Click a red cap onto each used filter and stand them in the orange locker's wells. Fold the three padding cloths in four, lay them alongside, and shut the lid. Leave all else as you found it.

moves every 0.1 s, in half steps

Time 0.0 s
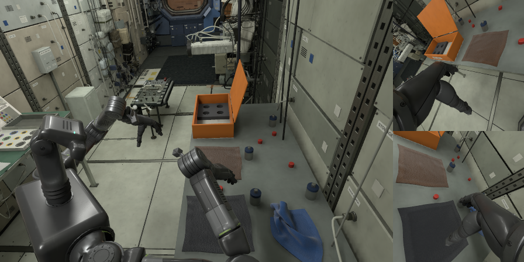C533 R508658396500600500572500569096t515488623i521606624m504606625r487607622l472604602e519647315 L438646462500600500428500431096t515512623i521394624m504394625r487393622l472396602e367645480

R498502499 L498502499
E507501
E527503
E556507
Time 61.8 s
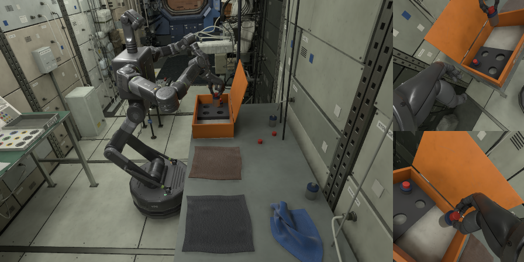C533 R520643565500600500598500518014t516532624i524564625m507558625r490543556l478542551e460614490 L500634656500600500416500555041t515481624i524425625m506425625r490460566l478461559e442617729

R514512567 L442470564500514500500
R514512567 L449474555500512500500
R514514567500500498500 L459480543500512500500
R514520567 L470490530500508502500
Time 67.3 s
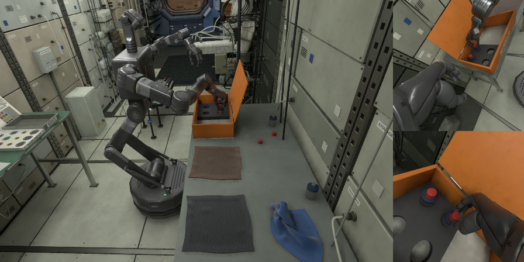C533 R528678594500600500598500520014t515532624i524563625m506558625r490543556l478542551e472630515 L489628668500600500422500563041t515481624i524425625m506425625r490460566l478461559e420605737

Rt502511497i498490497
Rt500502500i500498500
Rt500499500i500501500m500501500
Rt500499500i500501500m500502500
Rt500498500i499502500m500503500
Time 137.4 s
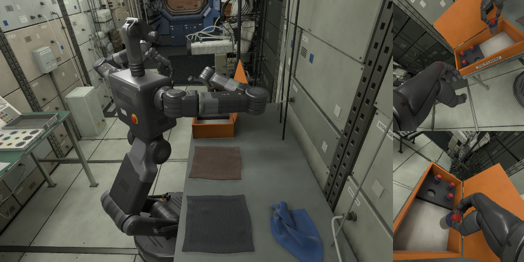C533 R515647556507600505531493595016t515529624i524560624m506560625r489543556l478542551e555610469 L443626608500600500401500484041t515481624i524425625m506425625r490460566l478461559e346605605

R473508585
R476506585
R477506584501502501500
R476504582
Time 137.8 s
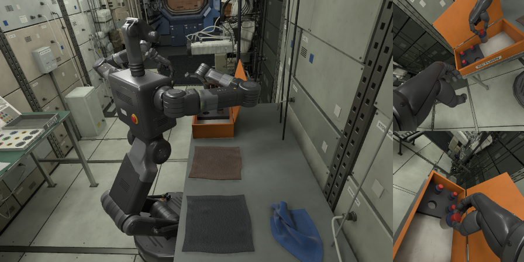C533 R510648574507600505531493595016t515529624i524560624m506560625r489543556l478542551e550611487 L443626608499600500401500485041t515481624i524425625m506425625r490460566l478461559e346605604

R476502582
R474506584
R476516580
R480540564
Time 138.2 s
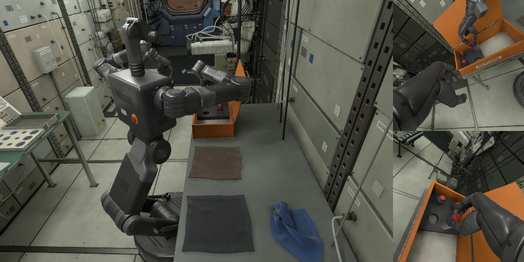C533 R505650591507600505532493595016t515529624i524560624m506560625r489543556l478542551e543611502 L443626608500600500401500484041t515481624i524425625m506425625r490460566l478461559e346605605

R488564544t503519494i498491497m499489495
R495576520
R499574504
R500560497
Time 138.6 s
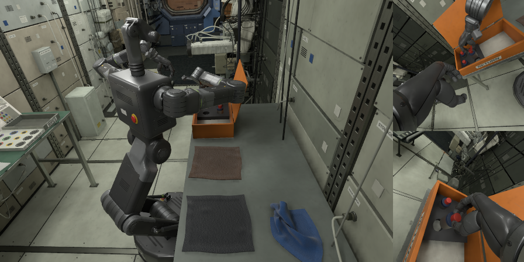C533 R503663597507600505532493595015t516529624i525560624m505559625r489543556l478542551e539617506 L443626608500600500401500484041t515481624i524425625m506425625r490460566l478461559e346605605

R500544497
R500524497
Rt501519495m500491496
hold
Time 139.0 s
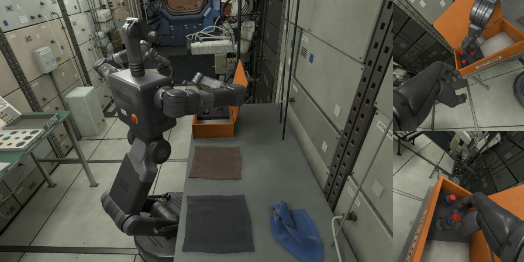C533 R503669597507600505532493595015t516529624i525560624m505559625r489543556l478542551e539620506 L443626608500600500401500485041t515481624i524425625m506425625r490460566l478461559e346605605

hold
hold
hold
Rt500519494
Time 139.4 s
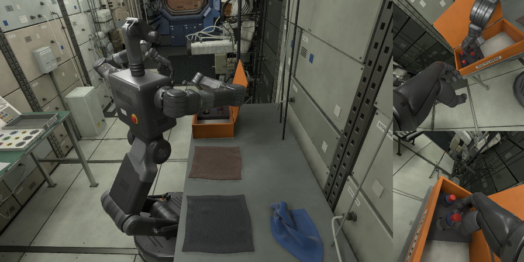C533 R503669597507600505532493595015t516529624i524560625m505559625r489543556l478542551e539620506 L443626608500600500401500484041t515481624i524425625m506425625r490460566l478461559e346605605

hold
hold
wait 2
R501498496
R501496493
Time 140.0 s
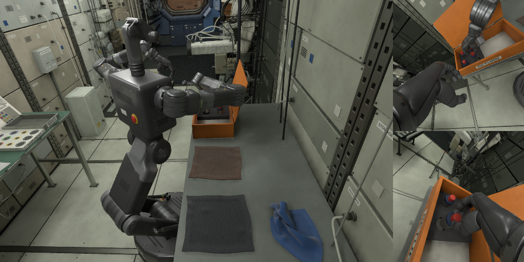C533 R503669597507600505532493595015t515529624i524560624m505559625r489543556l478542551e539620506 L443626608500600500401500485041t515481624i524425625m506425625r490460566l478461559e346605605

R500496494
hold
hold
hold
hold
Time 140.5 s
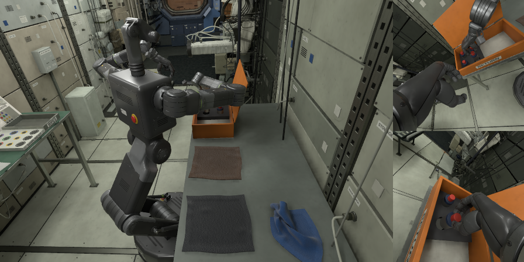C533 R503668596507600505532493595015t515529624i524560624m505559625r489543556l478542551e539620505 L443626608500600500401500485041t515481624i524425625m506425625r490460566l478461559e346605605

R501502499499502501500
R501504499497502506500
R500506500497500509500
R500506500496500510500
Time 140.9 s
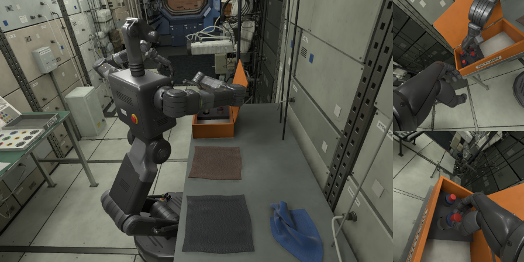C533 R503669597503600504532495594015t515529624i524560624m505559625r489543556l478542551e539620505 L443626608500600500401500485041t515481624i524425625m506425625r490460566l478461559e346605605

R501508499499500507500
R500510497
R500512497
R499510499500500500500
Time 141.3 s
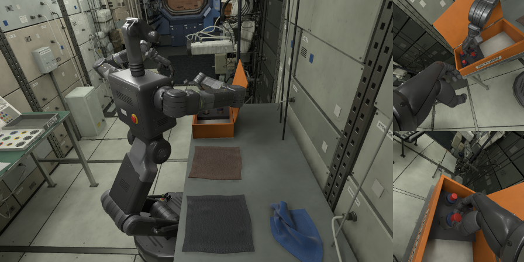C533 R503671597501600503533497594015t515529624i524560624m505559625r489543556l478542551e539622505 L443626608500600500401500485041t515481624i524425625m506425625r490460566l478461559e346605605

R501510499t500519494i497490497
R501512499
R500512497
R500512497
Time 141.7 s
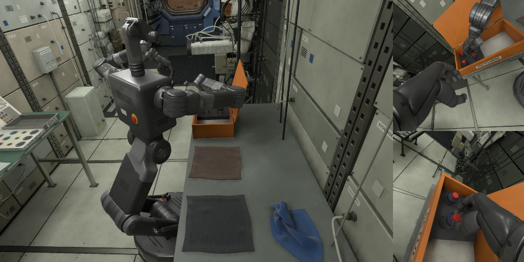C533 R503673597501600503533497594015t515529624i523560625m505559625r489543556l478542551e539623505 L443626608500600500401500485041t515481624i524425625m506425625r490460566l478461559e346605605

R500510497
R500510497
R500512497
R500512497
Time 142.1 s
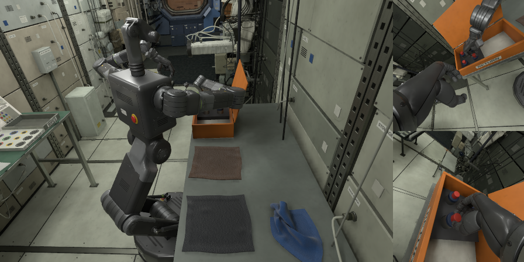C533 R503675597501600503533497594015t515529624i523560625m505559625r489543556l478542551e539624505 L443626608500600500401500485041t515481624i524425625m506425625r490460566l478461559e346605605

R500512497
R501510499
R501510499
R500510497
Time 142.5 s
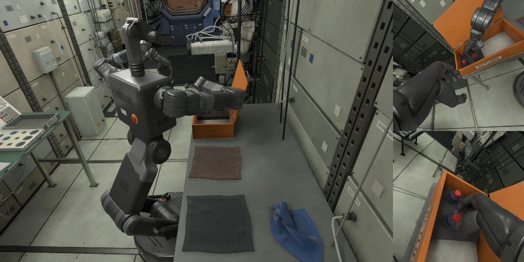C533 R503677597501600503533497594015t515529624i523560625m505559625r489543556l478542551e538625505 L443626608500600500401500485041t515481624i524425625m506425625r490460566l478461559e346605605

R500512497
R500512497
R500512497t499519494
R500500497
